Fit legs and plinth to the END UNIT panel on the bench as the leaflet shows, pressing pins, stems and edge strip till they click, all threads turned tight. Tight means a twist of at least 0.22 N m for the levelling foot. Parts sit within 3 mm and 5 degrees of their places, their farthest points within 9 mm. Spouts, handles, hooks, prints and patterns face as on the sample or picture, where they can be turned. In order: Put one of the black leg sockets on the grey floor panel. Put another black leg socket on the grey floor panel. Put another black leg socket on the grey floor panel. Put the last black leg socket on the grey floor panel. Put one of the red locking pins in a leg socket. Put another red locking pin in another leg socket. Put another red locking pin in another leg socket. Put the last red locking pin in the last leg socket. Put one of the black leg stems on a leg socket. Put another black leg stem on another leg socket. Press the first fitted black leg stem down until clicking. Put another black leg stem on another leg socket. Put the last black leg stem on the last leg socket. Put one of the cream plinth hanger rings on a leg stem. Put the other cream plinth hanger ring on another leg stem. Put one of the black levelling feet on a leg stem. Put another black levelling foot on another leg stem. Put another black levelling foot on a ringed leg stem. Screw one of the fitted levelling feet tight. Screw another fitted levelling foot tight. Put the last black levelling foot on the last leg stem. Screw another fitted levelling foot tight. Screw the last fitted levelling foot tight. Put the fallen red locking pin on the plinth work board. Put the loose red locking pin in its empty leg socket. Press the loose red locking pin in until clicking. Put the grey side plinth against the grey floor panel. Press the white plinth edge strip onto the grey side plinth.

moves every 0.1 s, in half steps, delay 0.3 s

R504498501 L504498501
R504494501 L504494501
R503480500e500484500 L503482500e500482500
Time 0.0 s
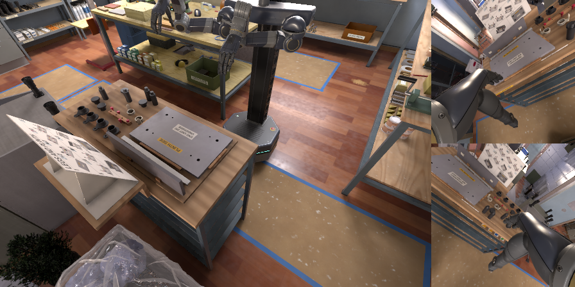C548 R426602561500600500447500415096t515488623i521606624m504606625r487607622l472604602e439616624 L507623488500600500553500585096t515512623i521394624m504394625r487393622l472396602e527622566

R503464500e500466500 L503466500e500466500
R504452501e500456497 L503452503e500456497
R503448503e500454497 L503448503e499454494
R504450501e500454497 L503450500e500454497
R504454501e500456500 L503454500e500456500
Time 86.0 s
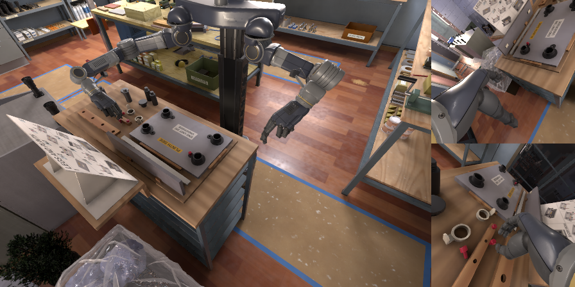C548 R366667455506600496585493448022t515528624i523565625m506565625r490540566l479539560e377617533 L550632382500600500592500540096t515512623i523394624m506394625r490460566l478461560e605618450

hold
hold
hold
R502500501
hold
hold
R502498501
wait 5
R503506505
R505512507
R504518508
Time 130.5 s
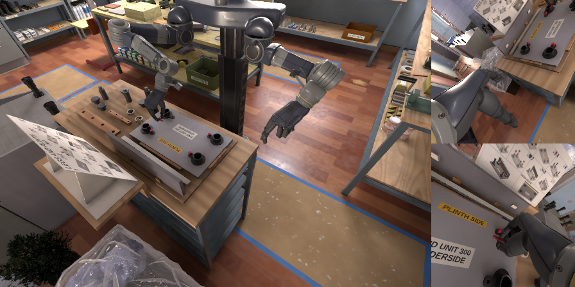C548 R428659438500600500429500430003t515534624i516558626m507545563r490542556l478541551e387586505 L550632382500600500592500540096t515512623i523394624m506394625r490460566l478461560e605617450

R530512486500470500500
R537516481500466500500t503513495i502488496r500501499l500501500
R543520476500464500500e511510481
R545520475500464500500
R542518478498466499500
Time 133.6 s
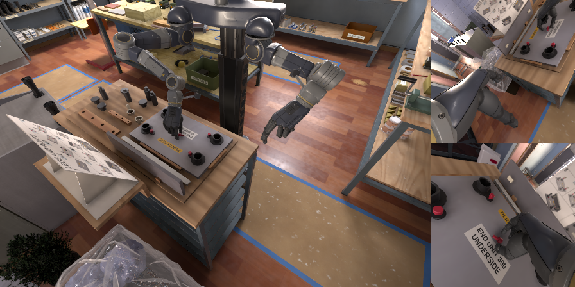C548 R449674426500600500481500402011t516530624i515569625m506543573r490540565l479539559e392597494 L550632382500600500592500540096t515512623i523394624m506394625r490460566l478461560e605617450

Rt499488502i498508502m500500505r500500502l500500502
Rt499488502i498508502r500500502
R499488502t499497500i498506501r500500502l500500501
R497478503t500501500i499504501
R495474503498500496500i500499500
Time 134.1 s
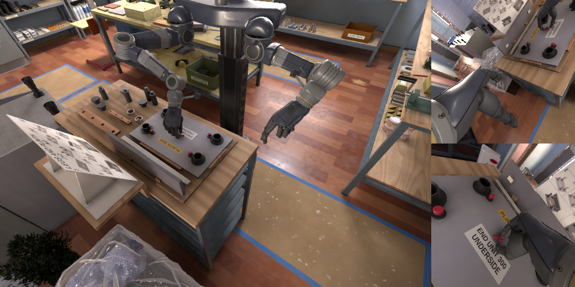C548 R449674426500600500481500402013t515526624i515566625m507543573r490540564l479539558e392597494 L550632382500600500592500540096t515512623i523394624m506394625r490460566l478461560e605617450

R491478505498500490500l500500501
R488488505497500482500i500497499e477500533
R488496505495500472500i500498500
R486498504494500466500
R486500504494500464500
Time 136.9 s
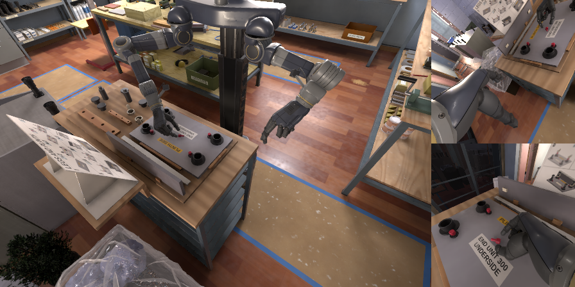C548 R447670425561579491486500401015t515526624i515568626m507543574r490540566l479539560e378611521 L550632382500600500592500540096t515512623i523394624m506394625r490460566l478461560e605617450

R500512503
R500508503
hold
hold
Rt500504500i501494500
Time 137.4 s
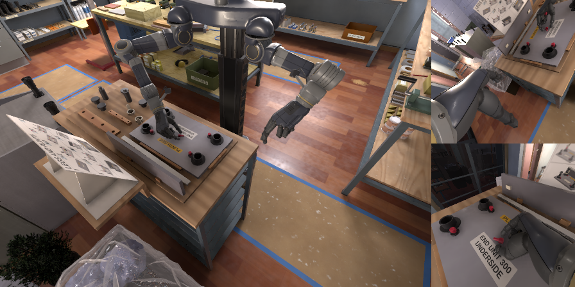C548 R449674425561579493489500401015t515526624i515568626m507543574r490540566l479539560e380614519 L550632382500600500592500540096t515512623i523394624m506394625r490460566l478461560e605617450

Rt500505500i501493500
Rt500505500i501492500
Rt500505500i501493500
Rt499505500i500493500
Rt499505500i500493500
Rt500504499i501494498
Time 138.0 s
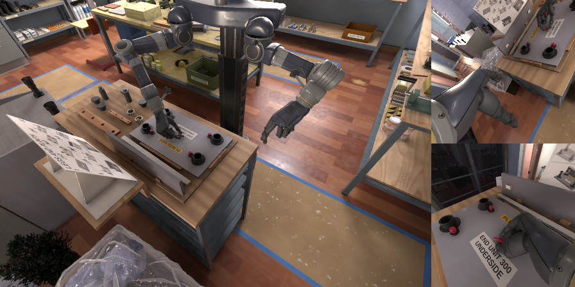C548 R449674425561579493489500401007t516530625i516560626m507543574r490540566l479539560e380614519 L550632382500600500592500540096t515512623i523394624m506394625r490460566l478461560e605617450

Rt500508497i502490496m500500497r500500498l500500498
Rt501514495i503487494r500500497
R499500504t501516495i502489495m500500497l501500497
Rm500500497r500500497
Rt500509497i500492496m500500497r500500497l501501498
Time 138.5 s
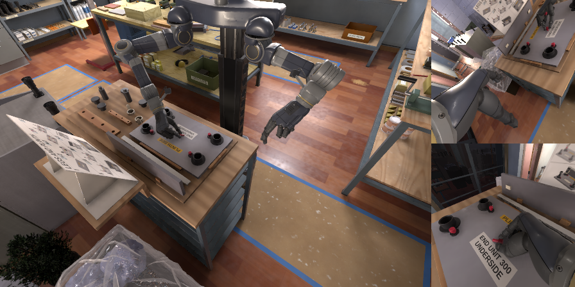C548 R449674424561579493489500401004t516530625i517554626m507544573r490540565l479539559e380614519 L550632382500600500592500540096t515512623i523394624m506394625r490460566l478461560e605617450

Rt500505499i500494498m500500497l500500498
Rm500500497r500500497l500500498
Rm500500497r499501498l500500498
hold
R500496503
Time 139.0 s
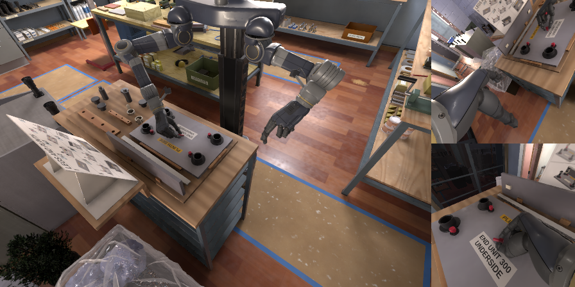C548 R449674425561579493489500401003t516532624i516557626m507544568r491540561l479540555e380614519 L550632382500600500592500540096t515512623i523394624m506394625r490460566l478461560e605617450

R500490503
R500480503
R500474503
R498470506
R497468510500500503500e496468502
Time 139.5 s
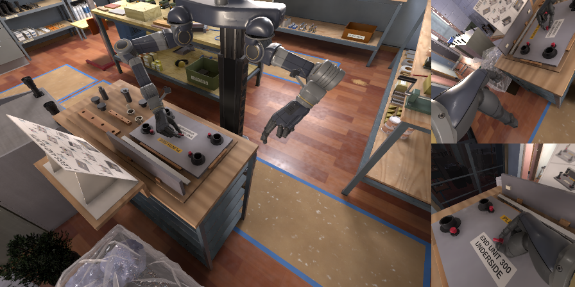C548 R449672425561579493489500401004t515531625i516557626m507544566r490541559l479540554e379614519 L550632382500600500592500540096t515512623i523394624m506394625r490460566l478461560e605617450

R498474514501502511500e499452492
R500484516503502521500e502446486
R499490520504502529500e507442480
R497494526506502536500t501507498l500501500
R496494530506504536500r500501499
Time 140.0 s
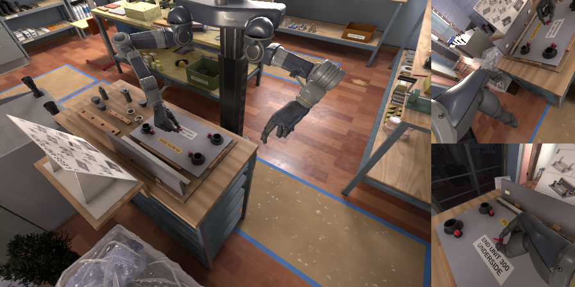C548 R448665427556583493488500401004t515531625i516557626m507544566r490541559l479540554e379606520 L550632382500600500592500540096t515512623i523394624m506394625r490460566l478461560e605617450

R496492530505504538500t501509497i502492497m500501499l500501499
R496494530505504538500t500507498i501493497r500501499
R496496530506504536500t500508498i501492497r500501499
R496498530506504536500t501509498i501490497m500500499r500501498l500500499e530458458
R496500530508504538500t501508498i501492498
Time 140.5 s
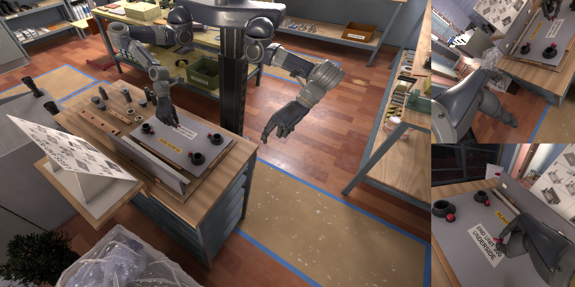C548 R446664434525597496485500401004t516532624i516557626m507544565r490542558l478541553e381593514 L550632382500600500592500540096t515512623i523394624m506394625r490460566l478461560e605617450

R496500530508502538500t501509498i501490497m500500499
R496500530508502538500t501508498i501492497
R494500529508504538500t501506498i501493497
R494500529508504538500i501494498m500500501r500500501l501500500e552478444
R494502529509504536500l501500501e556480445
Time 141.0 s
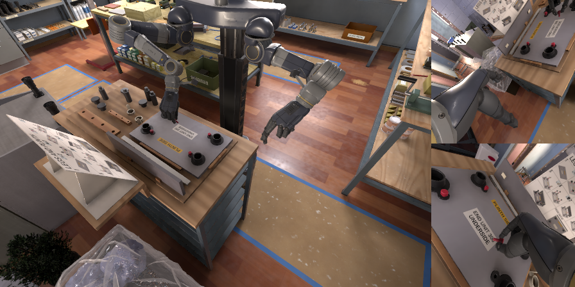C548 R443664442490599502481500402004t515532624i516557626m507545564r490543557l478541552e388583503 L550632382500600500592500540096t515512623i523394624m506394625r490460566l478461560e605617450

R495504527509504536500t501508498i501493498
R497504526509504536500t500506499i501493498
R497504526509504536500r500499501
R495506525507504532500m500499501
R494506526507502529500
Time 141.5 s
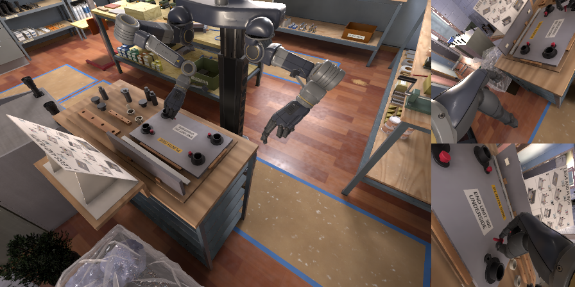C548 R441664449456589510477500403004t516532624i516557626m507545565r490543558l478541553e402578489 L550632382500600500592500540096t515512623i523394624m506394625r490460566l478461560e605617450

R493508528508502530500e551514464
R493508528508504530500e555518465
R496508520507504526500
R498506514505502519500
R498504512504502511500
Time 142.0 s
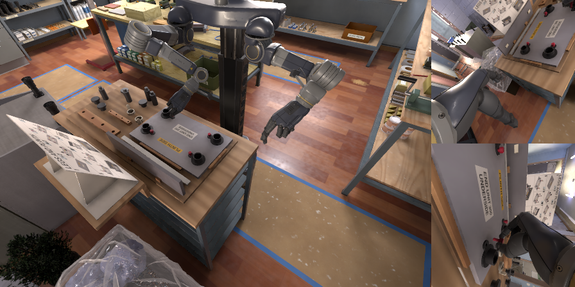C548 R438665456432571518475500403004t515532624i516557626m507544566r490542558l478541553e416581477 L550632382500600500592500540096t515512623i523394624m506394625r490460566l478461560e605617450

R497504510
R498504506502500501500
R499504504
hold
hold
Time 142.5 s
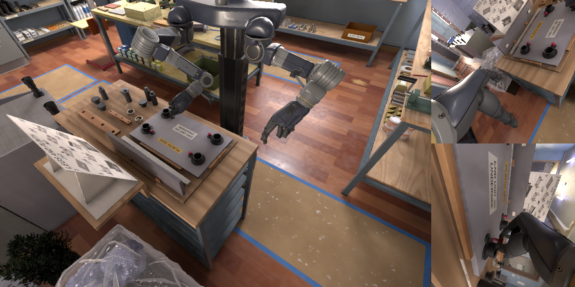C548 R437667459424561522472500404004t515532624i516557626m507544566r490542558l478541553e423585473 L550632382500600500592500540096t515512623i523394624m506394625r490460566l478461560e605617450

hold
R497500503
hold
hold
R500500503
hold
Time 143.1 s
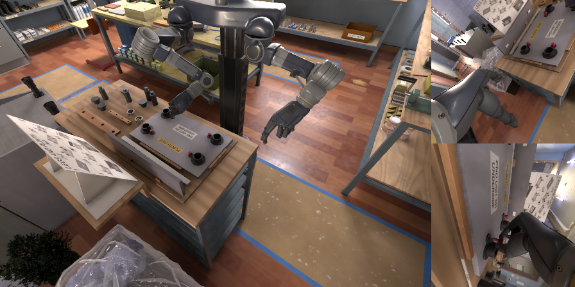C548 R437667459424561522473500404004t515532624i516557626m507544566r490542558l478541553e423586473 L550632382500600500592500540096t515512623i523394624m506394625r490460566l478461560e605617450

hold
R500506503496500502500
R500512503
R500512503
R500510503499500502500
R499510502
R499508502
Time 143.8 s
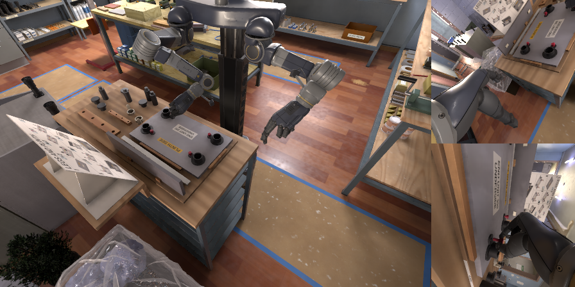C548 R437669459423561521473499404004t515532624i516557626m507544566r490542558l478541553e424587472 L550632382500600500592500540096t515512623i523394624m506394625r490460566l478461560e605617450

R499506502
R499506502t502506498i501494498
hold
Rt503507498i501492498
Rt503509498i501491497m500501499r500501499
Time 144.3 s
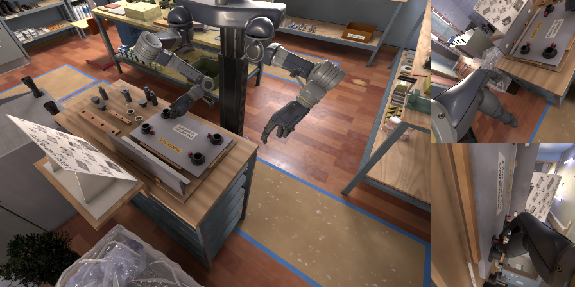C548 R437671459423560521473498404003t514532624i516557626m507544566r490542558l478541553e425590471 L550632382500600500592500540096t515512623i523394624m506394625r490460566l478461560e605617450

Rt504510498i502490497m500501498r500501498l500500499
Rt504512497i502488496
Rt504513496i502487495m500500498l500501498
R497500503t503510497i502490496m500500499l500500499
R497498503t501503499i501497499m500500501l500500501
Rt500499500i500501500m500500501r500500501
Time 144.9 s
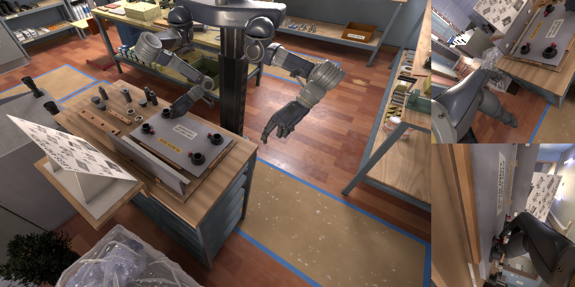C548 R437671459423560521473498404003t515532624i516557626m507545564r490543557l478541552e425590471 L550632382500600500592500540096t515512623i523394624m506394625r490460566l478461560e605617450

Rt500498500i500502500
Rt500497500i499503500
Rt500496500i499504500
Rt500493500i499510500m500500502r500498503l501498503
R500500503t500496500m500497505r500498504l500499503
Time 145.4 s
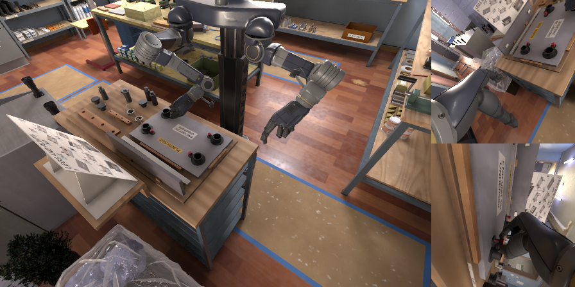C548 R437671459423560521473498404006t515531624i516558626m507545564r490543557l478541552e425590471 L550632382500600500592500540096t515512623i523394624m506394625r490460566l478461560e605617450

Rt500499500m500498505r500500504l500500503
Rm499500503r500500504l501499504
Rm499500502
Rm500500502l501499503
Rm500499503r500500502
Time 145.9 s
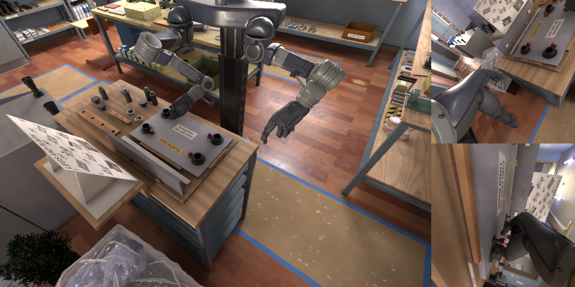C548 R437671459423560521473498404016t515525624i515568626m507542569r490541561l478540556e425590471 L550632382500600500592500540096t515512623i523394624m506394625r490460566l478461560e605617450

Rm500500502
Rm500500502r500499501
R499498504m500501502
R499488504
R499478502e496478505
R499474502500500497500e494472508
R499474504498498493500
